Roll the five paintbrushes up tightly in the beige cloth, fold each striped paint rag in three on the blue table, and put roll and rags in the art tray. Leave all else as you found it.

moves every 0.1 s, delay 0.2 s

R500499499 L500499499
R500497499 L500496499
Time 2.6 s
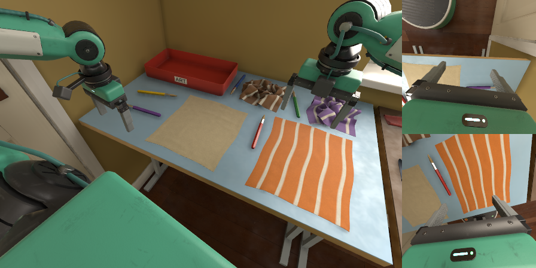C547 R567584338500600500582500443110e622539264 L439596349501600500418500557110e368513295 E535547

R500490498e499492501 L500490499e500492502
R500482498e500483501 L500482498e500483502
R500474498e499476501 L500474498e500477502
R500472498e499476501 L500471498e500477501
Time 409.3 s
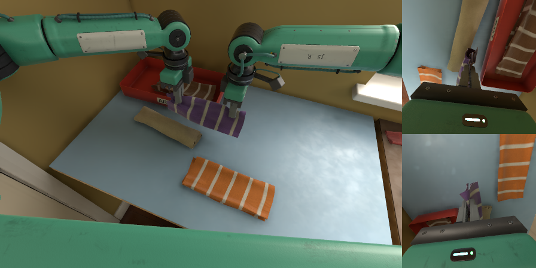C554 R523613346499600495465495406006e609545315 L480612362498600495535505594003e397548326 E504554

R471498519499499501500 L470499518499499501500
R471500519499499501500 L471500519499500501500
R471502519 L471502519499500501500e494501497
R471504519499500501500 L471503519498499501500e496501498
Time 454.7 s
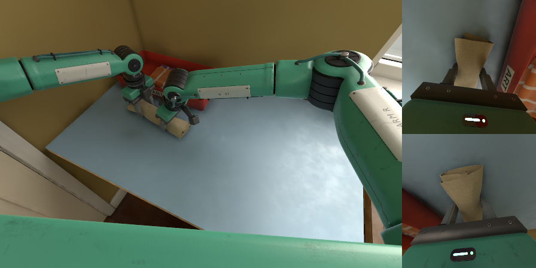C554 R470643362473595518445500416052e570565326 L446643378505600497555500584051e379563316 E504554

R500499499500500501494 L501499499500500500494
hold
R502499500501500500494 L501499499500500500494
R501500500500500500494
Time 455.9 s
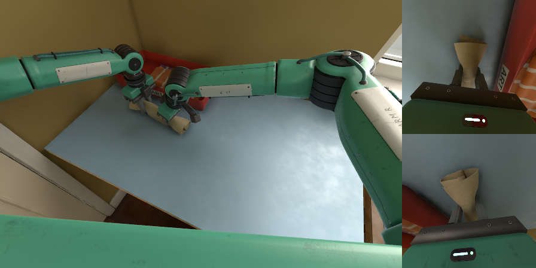C555 R470643362472595517445500416030e570565325 L446643378504600497555500583026e379563315 E504554

L500500497500500500494
hold
hold
hold
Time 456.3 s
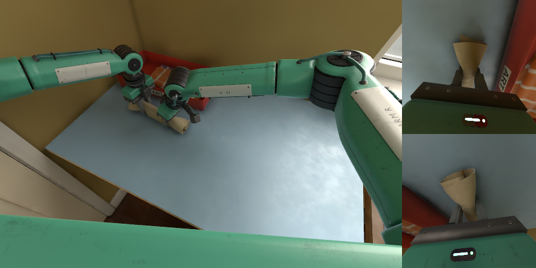C555 R470642362472594518445500416029e570565326 L445643378505600498554499584025e379563315 E504554

hold
hold
hold
hold
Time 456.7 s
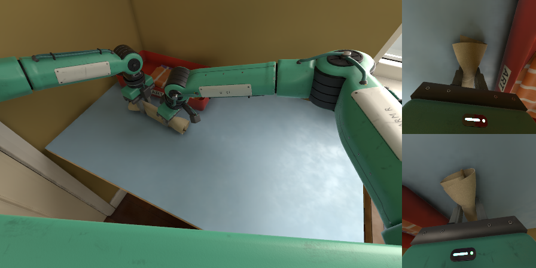C555 R470642362472594518445500416029e570565326 L445642378505600498554499584025e379563315 E504554

hold
L499501494
hold
hold
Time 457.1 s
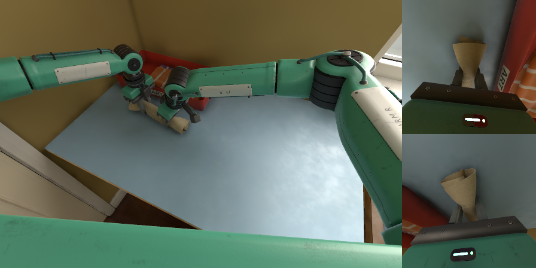C555 R470642362472594518445499416029e570565325 L446642379505600498554499584025e379563315 E504554

hold
hold
hold
hold
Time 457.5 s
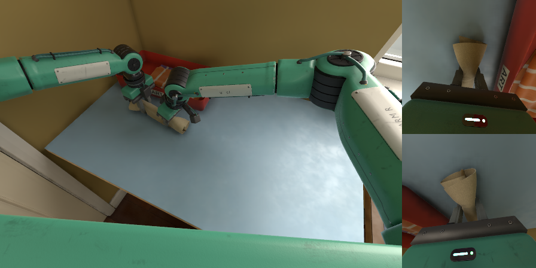C555 R470642362472594518445500417029e570565325 L446642379505600498554499584025e379563315 E504554

hold
hold
hold
hold
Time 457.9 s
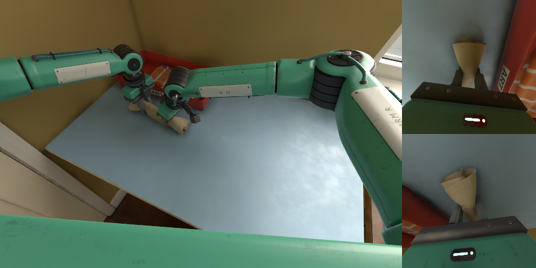C555 R470642362472594518445500417029e570565325 L446642379505600499554499584025e379563315 E504554

hold
hold
hold
R499501496
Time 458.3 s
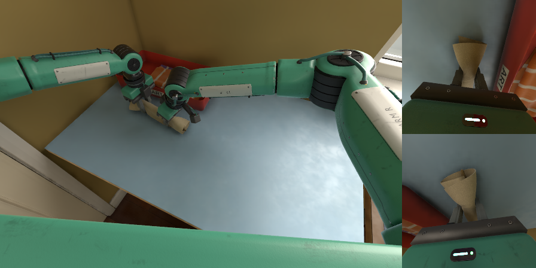C555 R470642362472594518445500416029e570565325 L445643378505600499554499584025e379563315 E504554

hold
hold
hold
hold
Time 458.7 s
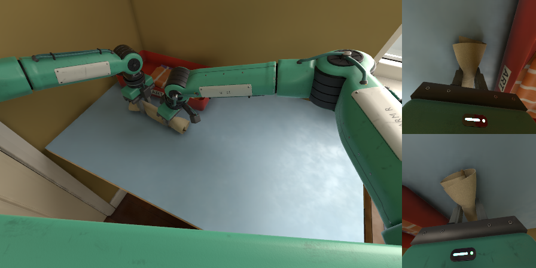C555 R470642362472594518445500416029e570565326 L445643378505600498554499584025e379563315 E504554

hold
hold
hold
hold
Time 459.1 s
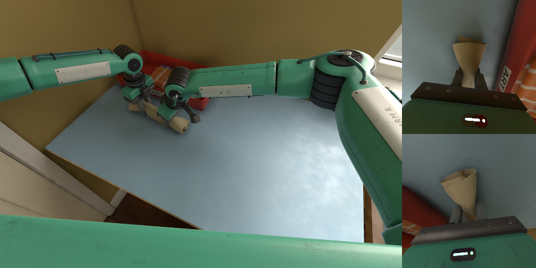C555 R470642362472594518445500416029e570565326 L446643378505600498555499584025e379563315 E504554

hold
hold
hold
hold
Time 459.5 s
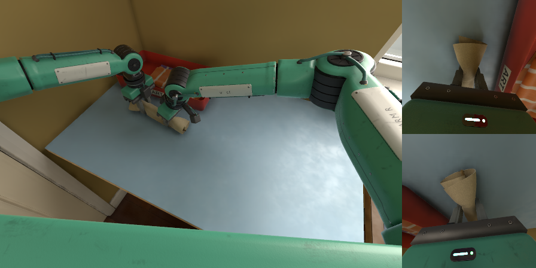C555 R470642362472594518445500416029e570565326 L446642378505600498555499584025e379563315 E504554

hold
hold
hold
hold
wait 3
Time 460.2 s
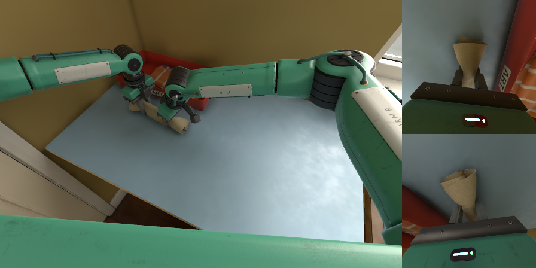C555 R470642362472594518445500416029e570565326 L446642378505600498555499584025e379563315 E504554

hold
hold
hold
hold
hold
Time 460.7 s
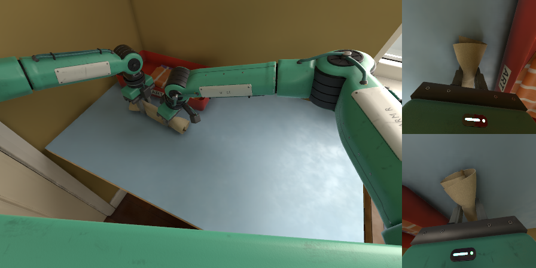C555 R470642362472594518445500416028e570565326 L446642378505600498555499584025e379563315 E504554

hold
hold
hold
hold
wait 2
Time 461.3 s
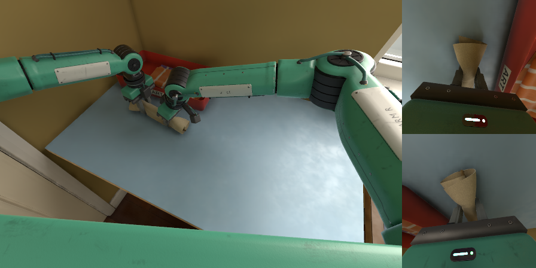C555 R470642362472594518445500416028e570565326 L446642378505600498555499584025e379563315 E504554

hold
hold
hold
hold
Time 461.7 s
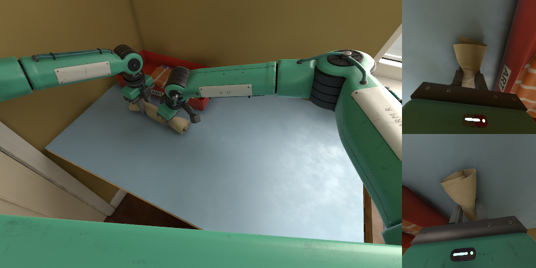C555 R470642362472594518445500416028e570565326 L446642378505600498555499584025e379563315 E504554

hold
hold
hold
hold
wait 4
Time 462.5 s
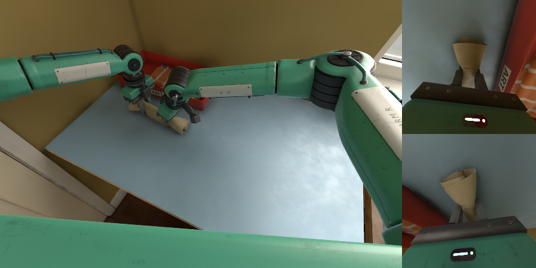C555 R470642362472594518445500416028e570565326 L446642378505600498555499584025e379563315 E504554

hold
hold
hold
hold
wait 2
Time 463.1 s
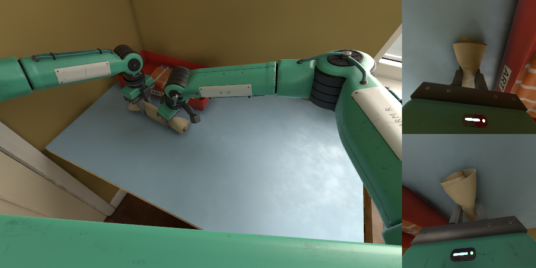C555 R470642362472594518445500416029e570565326 L446642378505600498555499584025e379563315 E504554

hold
hold
hold
hold
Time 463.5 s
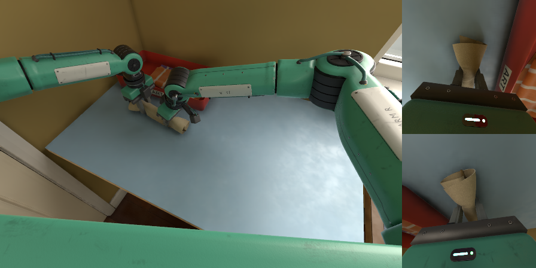C554 R470642362472594518445500416028e570565326 L446643378505600498555499584025e379563315 E504554

R499502497500500500504
hold
hold
R499502496
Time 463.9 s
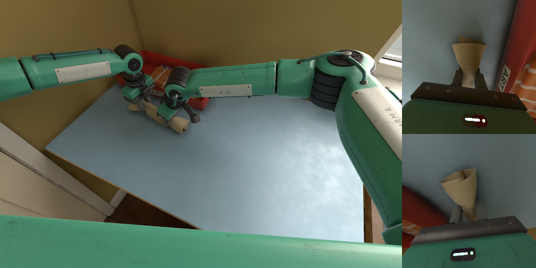C555 R470642362472594518445500416028e570565326 L446642378505600498555499584025e379563315 E504554

hold
hold
hold
L499500495499500500504
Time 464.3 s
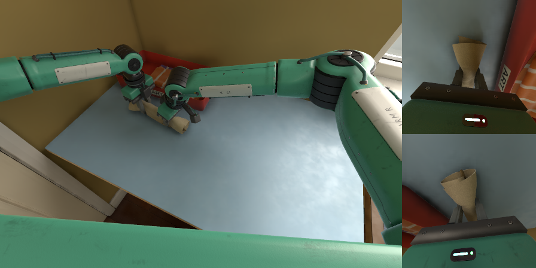C555 R470642362472594518445500416028e570565326 L446642378505600498555499584025e379563315 E504554

hold
hold
hold
hold
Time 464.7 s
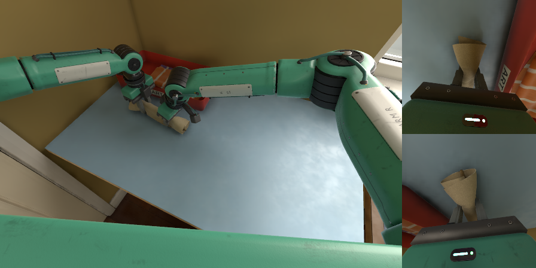C555 R470642362472594518445500416028e570565325 L446642378505600498555499584025e379563315 E504554

hold
hold
hold
hold
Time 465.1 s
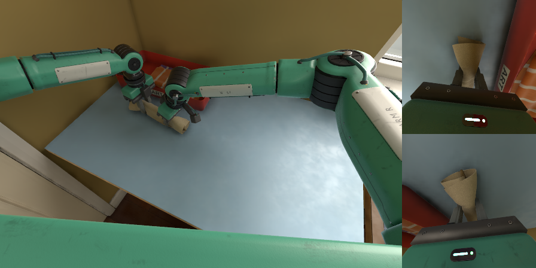C555 R470642362472594518445500416028e570565325 L446642379505600498555499584025e379563315 E504554

hold
hold
hold
hold
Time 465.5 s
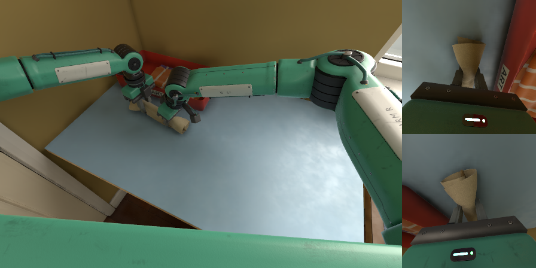C555 R470642362472594518445500417028e570564325 L446642379505600498555499584025e379563315 E504554

hold
hold
hold
hold
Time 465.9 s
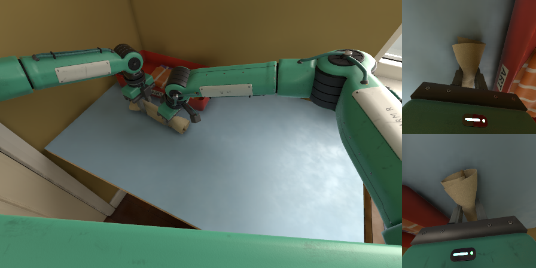C555 R470642362472594518445500417028e570564325 L446642379505600498554499584025e379563315 E504554

hold
hold
hold
hold
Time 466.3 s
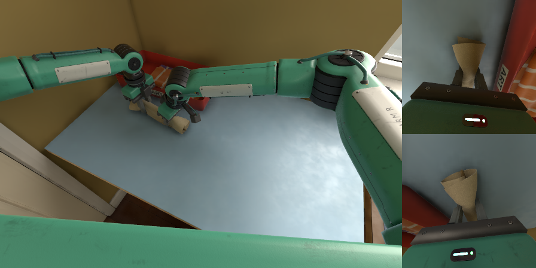C555 R470642362472594518445500417028e570564325 L446642379505600498555499584025e379563315 E504554

hold
hold
hold
hold
hold
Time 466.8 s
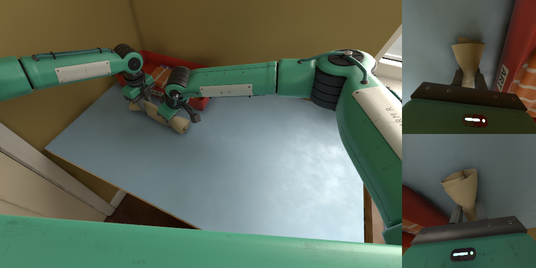C555 R470642362472594518445500417028e570564325 L446642379505600498554499584025e379563315 E504554

hold
hold
hold
hold
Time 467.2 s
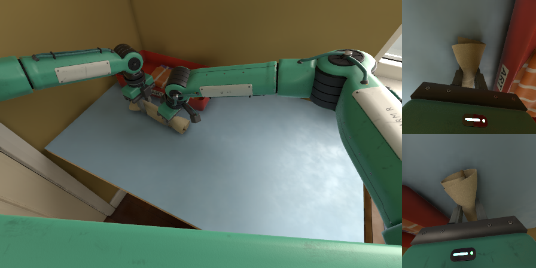C555 R470642362472594518445500417028e570564325 L446642379505600498554499584025e379563315 E504554

hold
hold
hold
hold
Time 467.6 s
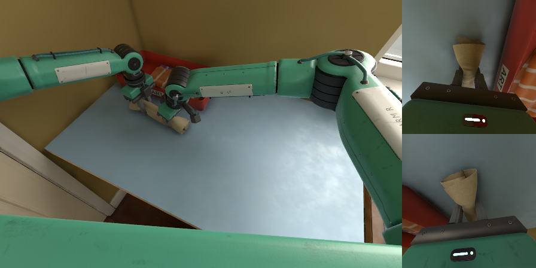C555 R470642362472594518445500417028e570564325 L446642379505600498554499584025e379563315 E504554

hold
hold
hold
hold
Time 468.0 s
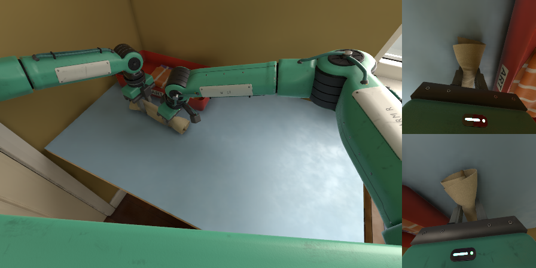C555 R470642362472594518445500417028e570564325 L446642379505600498554499584025e379563315 E504554

hold
hold
hold
hold
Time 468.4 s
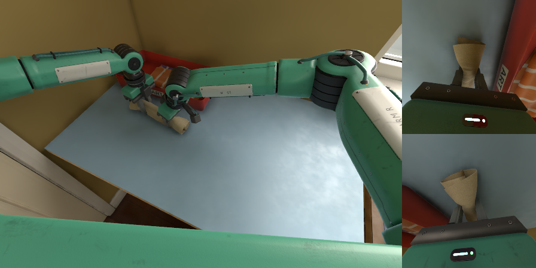C555 R470642362472594518445500417028e570564325 L446642379505600498554499584025e379563315 E504554

hold
hold
L497503492499501501500
hold
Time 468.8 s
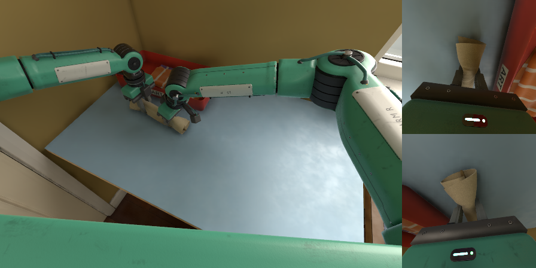C555 R470642363472594518445500417028e570564325 L446642379505600498554499584025e379563315 E504554

hold
hold
hold
hold
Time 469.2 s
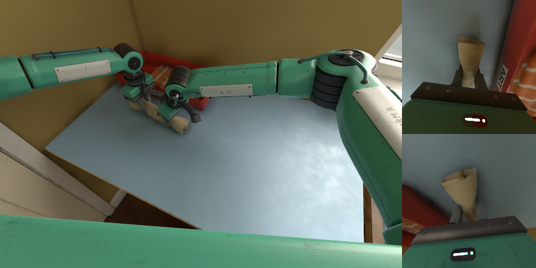C555 R470642363472594519445500417028e570564325 L446641379505600498555499584025e379563315 E504554

hold
hold
hold
hold
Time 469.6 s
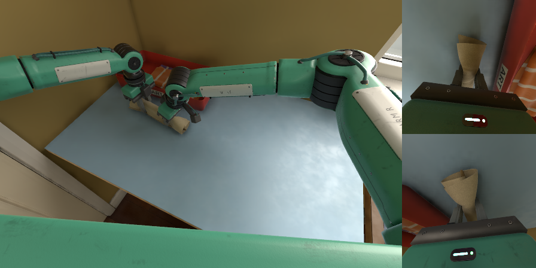C555 R470642363472594518445500417028e570564325 L446642379505600498555499584025e379563315 E504554

hold
hold
hold
hold
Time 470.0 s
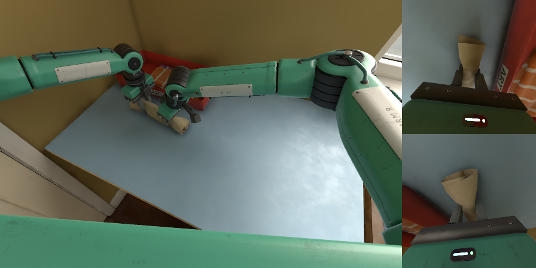C555 R470642363472594518445500417028e570564325 L446642379505600498554499584025e379563315 E504554

hold
hold
hold
hold
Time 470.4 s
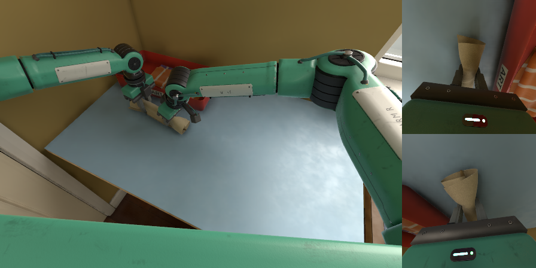C555 R470642363472594518445500417028e570564325 L446642379505600498554499584025e379563315 E504554

hold
hold
hold
hold
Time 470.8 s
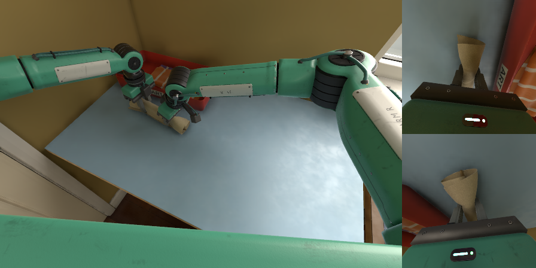C555 R470642363472594519445500417028e570564325 L446642379505600498554499584025e379563315 E504554

hold
hold
hold
hold
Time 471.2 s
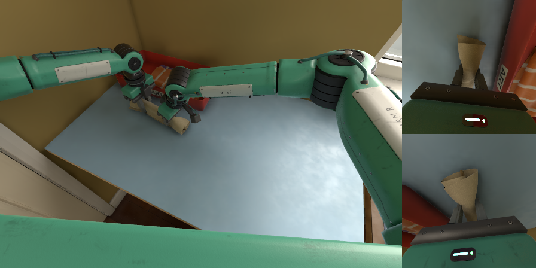C555 R470642362472594518445500417028e570564325 L446642379505600498554499584025e379563315 E504554

hold
hold
hold
hold
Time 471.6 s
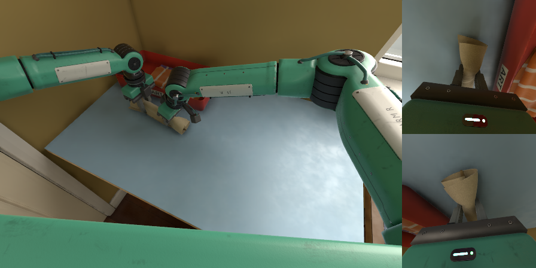C555 R470642362472594518445500417028e570564325 L446642379505600498554499584025e379563315 E504554

hold
hold
hold
hold
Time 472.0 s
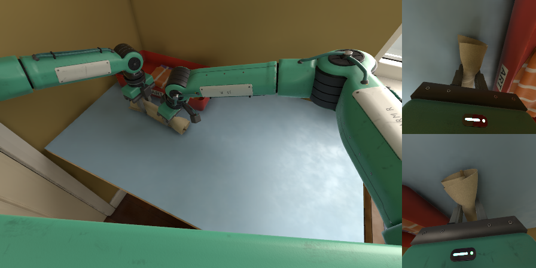C555 R470642362472594518445500417028e570564325 L446642379505600498554499584025e379563315 E504554

hold
hold
hold
hold
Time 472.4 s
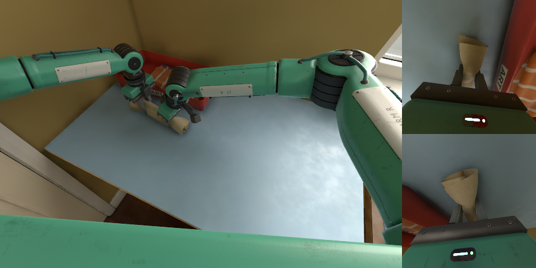C555 R470642362472594518445500417028e570564325 L446642379505600498554499584025e379563315 E504554

hold
hold
hold
hold
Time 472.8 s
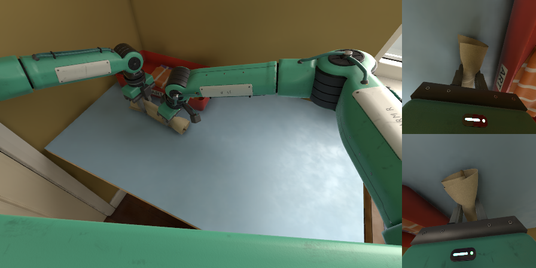C555 R470642362472594518445500417028e570564325 L446642379505600498555499584025e379563315 E504554

hold
hold
hold
hold
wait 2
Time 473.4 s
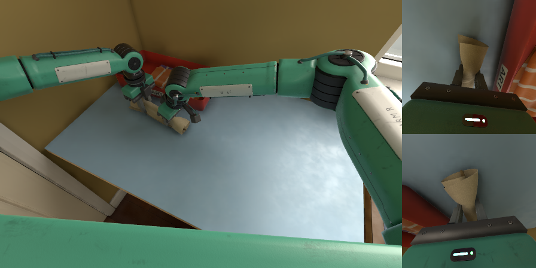C555 R470642362472594518445500417028e570564325 L446642379505600498555499584025e379563315 E504554

hold
hold
hold
hold
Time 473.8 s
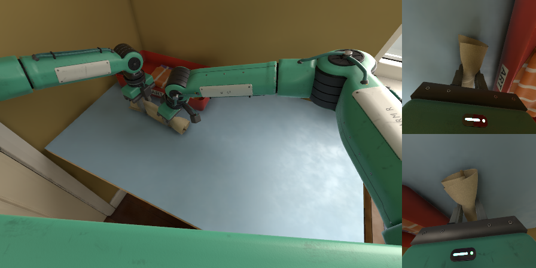C555 R470642362472594518445500417028e570564325 L446642379505600498554499584025e379563315 E504554

hold
hold
hold
hold
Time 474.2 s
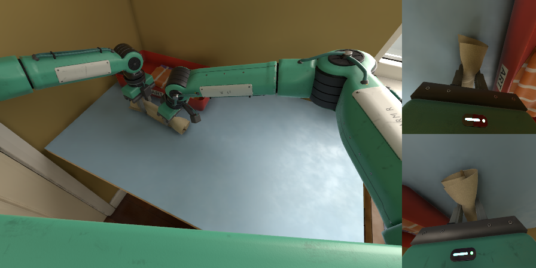C555 R470642362472594518445500417028e570564325 L446642379505600498554499584025e379563315 E504554

hold
hold
hold
hold
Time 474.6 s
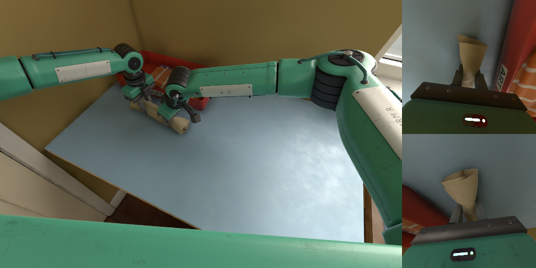C555 R470642362472594518445500417028e570564325 L446642379505600498554499584025e379563315 E504554

hold
hold
hold
R497501495 L497502492
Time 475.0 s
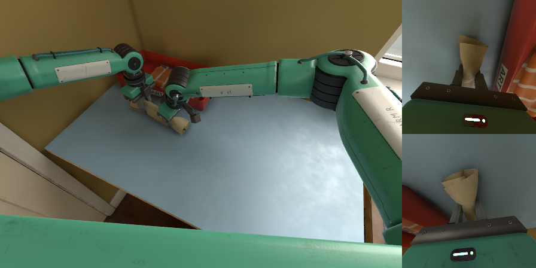C555 R470642362472594518445500417028e570564325 L446642379505600499554499584025e379563315 E504554

R497500495 L498501493
R498499496 L498500493
R498498495 L498499493
R497497495 L498498493
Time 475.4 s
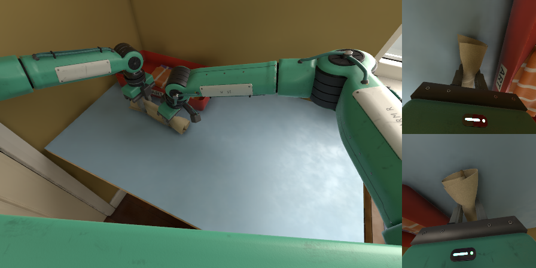C555 R470642363472594518445500417028e570564325 L446642379505600498554499584025e379563315 E504554

R497496495 L498498493
R497494495 L497496492
R496494494 L497496492
R496494494500500500504 L497496492
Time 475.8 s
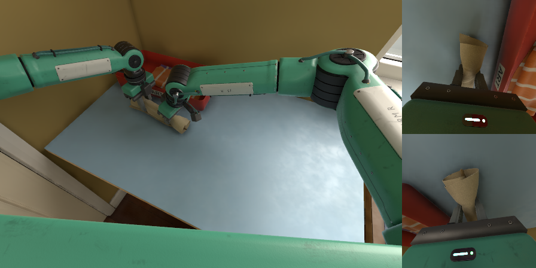C555 R471641363473595518445500417028e571564325 L446641379505600498554499584025e380562315 E504554

R496494494 L498496492
R497494494500499500504 L498496492499501500504
R497494494 L497497492
R496496493500499501504 L497498492
